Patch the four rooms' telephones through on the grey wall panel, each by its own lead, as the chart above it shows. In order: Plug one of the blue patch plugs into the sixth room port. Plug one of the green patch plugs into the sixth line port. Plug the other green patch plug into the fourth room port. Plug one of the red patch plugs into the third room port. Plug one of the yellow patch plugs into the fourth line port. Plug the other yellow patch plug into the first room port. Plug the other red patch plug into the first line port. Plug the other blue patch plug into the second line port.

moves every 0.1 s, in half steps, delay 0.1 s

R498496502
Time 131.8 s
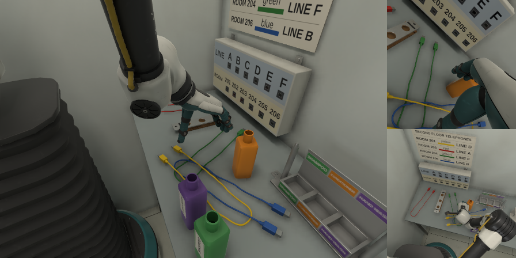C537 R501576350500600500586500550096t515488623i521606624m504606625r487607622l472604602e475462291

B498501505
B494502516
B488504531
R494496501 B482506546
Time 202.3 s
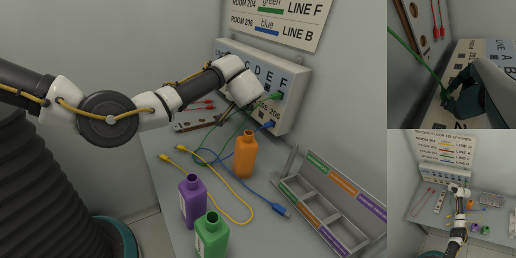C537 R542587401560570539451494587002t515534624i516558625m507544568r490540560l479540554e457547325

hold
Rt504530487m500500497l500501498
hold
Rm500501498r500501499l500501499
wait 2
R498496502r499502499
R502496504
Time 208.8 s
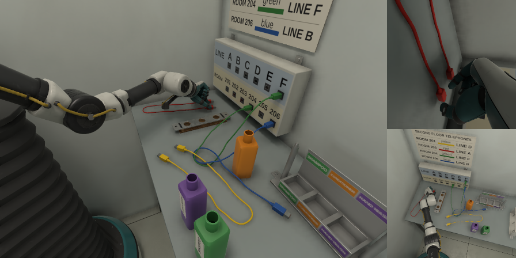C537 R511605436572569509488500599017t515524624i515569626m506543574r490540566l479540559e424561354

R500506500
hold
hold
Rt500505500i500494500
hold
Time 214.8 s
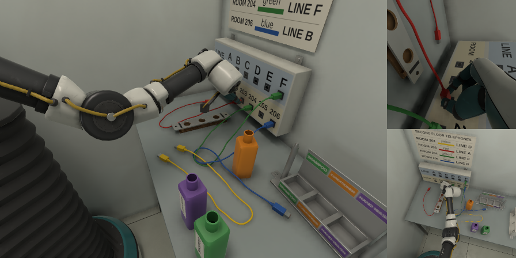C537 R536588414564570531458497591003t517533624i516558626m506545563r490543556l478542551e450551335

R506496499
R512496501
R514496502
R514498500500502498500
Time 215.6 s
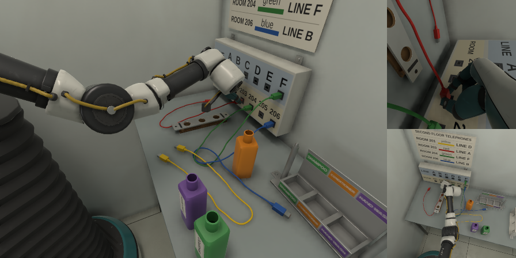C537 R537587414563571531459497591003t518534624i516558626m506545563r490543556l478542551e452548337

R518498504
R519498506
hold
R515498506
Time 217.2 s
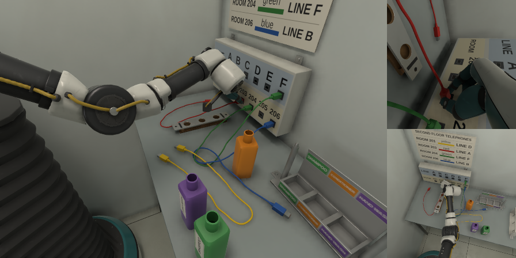C537 R538587415564570531459497591003t518534624i516558626m506545563r490543556l478542551e451549337

Rt501523491i504475489
Rt500508498i501491497
Rt500499500i499501500
Rt500497500i499503500
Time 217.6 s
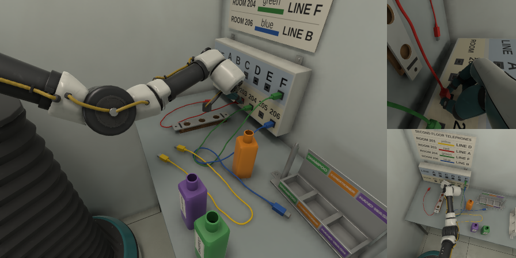C537 R538587415564570531459497591004t518533624i517558626m506545563r490543556l478542551e451550336

Rt501495500i500505500
Rt500490500i500511499m500499505r500498503l501498502
Rt499491500i499509499m500499504r500497504l500499503
Rt498497500i499505499m500499508r500498506l501498506
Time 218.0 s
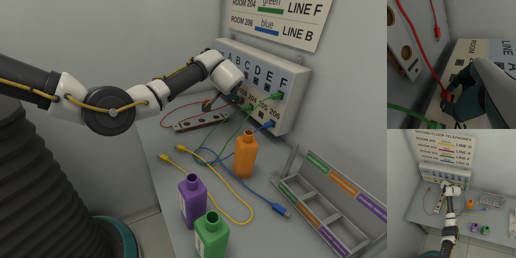C537 R538588415564571531459497591012t518528624i516564626m506545563r490542557l478542551e451550336

Rm500500505r500499504l500499504
hold
R496492498t499501500m500500502r500500502l500500502
R485480492500498500500m500500502r500500502
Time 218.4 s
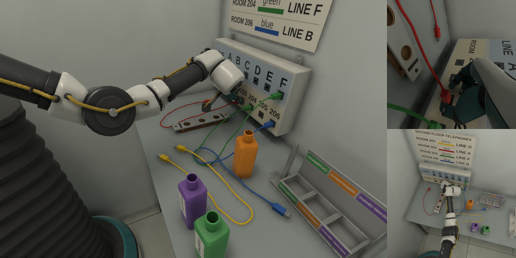C537 R538588415564571531459497591017t516524624i515569625m506544571r490540562l478539556e451550336

R469466486502498502500m500500502r500500502
R449450472503500508500m500500502r500500502l501500502
R434442458502502514500m500500502r500500502
R435458448501506524500
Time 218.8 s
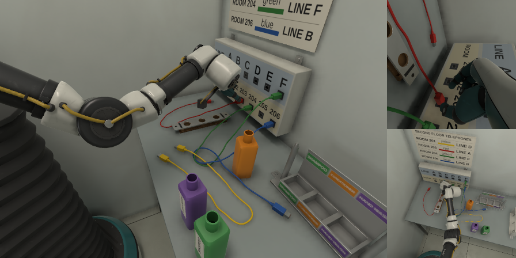C537 R530580410561573532459495591017t515525624i515569625m506543573r490540565l479539559e449556325

R446480446502510532500
R459494449504514537500
R467498452504514539500
R469498456502514538500
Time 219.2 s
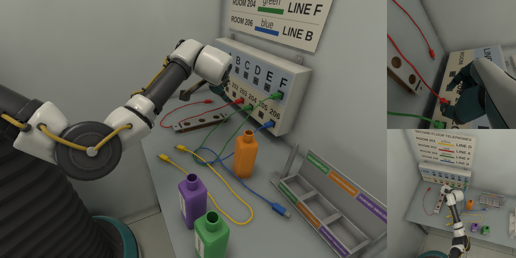C537 R520577400548583529467486593017t515525624i515569625m506543574r490540566l479539559e450556313

R471496458502512538500
R471498458502512538500
R474498461500514538500
R474498461500514538500
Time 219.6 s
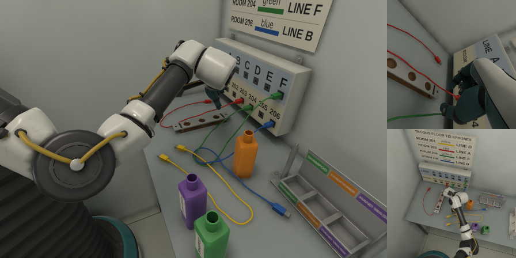C537 R513578390523594526483477596017t515525624i515569625m506543574r490540566l479539560e453551298

R474498463498514538500
R474500463498514538500
R474500463498514538500
R474500463496514536500
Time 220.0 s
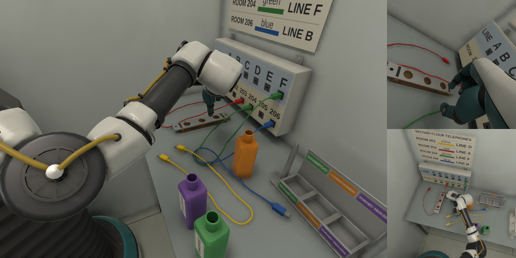C537 R507578382499597524500476597017t515525624i515569625m506543574r490540566l479539560e456544288

R476502463494514536500
R476502465494516536500
R478504465494516538500
R478506467494516536500
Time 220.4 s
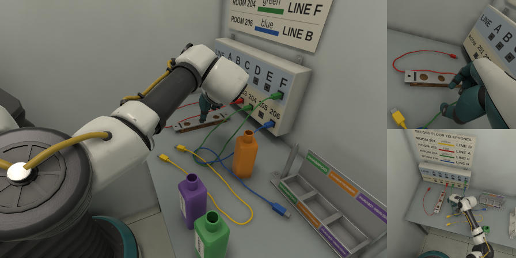C537 R502579375479595522515481597017t515525624i515569625m506543574r490540566l479539560e457539282

R478510467494518536500
R477514469492520533500
R477520469492520533500
R475536473495518528500
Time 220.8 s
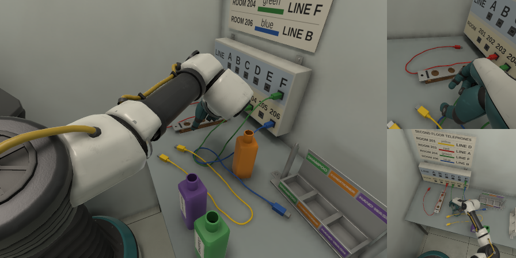C537 R497582367456587521533494594017t515525624i515569625m506543574r490540566l479539560e457531274

R472552477498516522500
R475552487499510512500
R482542496500506504500
R492522503
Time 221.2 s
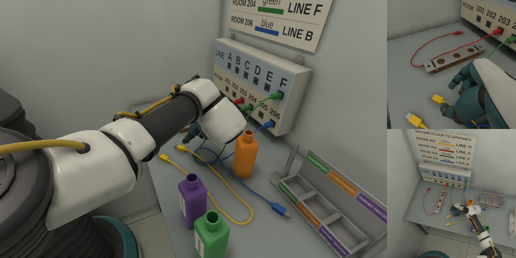C537 R492591363447581524542500591017t515525624i515569625m506543574r490540566l479539560e455533272

hold
R498498502
hold
hold
hold
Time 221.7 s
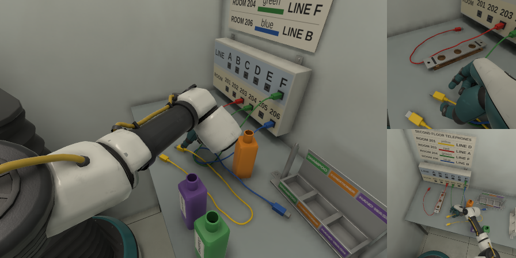C537 R491595363447581525543500590017t515525624i515569625m506543574r490540566l479539560e454536273

hold
R500496502
hold
hold
R498498502
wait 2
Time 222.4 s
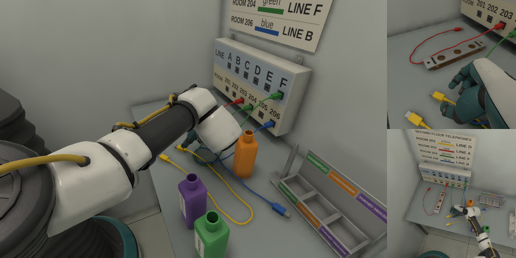C537 R491595364447581525543500590017t515525624i515569625m506543574r490540566l479539560e454536273

R493506509
R488518517
R481528522502502500500
R479532524
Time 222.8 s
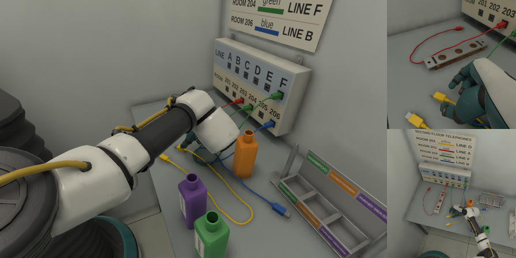C537 R490597366447581525543500590017t515525624i515569625m506543574r490540566l479539560e451542275

R482528520
R486520517
R493508509
hold
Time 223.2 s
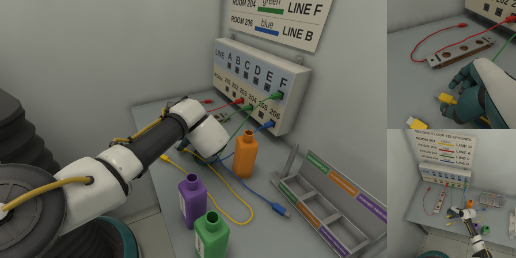C537 R487603370447581526544499590017t515525624i515569625m506543574r490540566l479539560e448548278

hold
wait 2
R498500502
R498504500
R498508500498498500500
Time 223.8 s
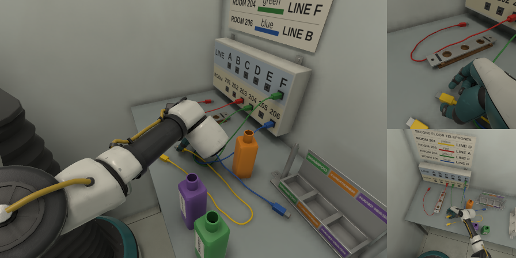C537 R487604370447581526544499590017t515525624i515569625m506543574r490540566l479539560e448548278

R498510500
R498508502
R498506502
R498504502
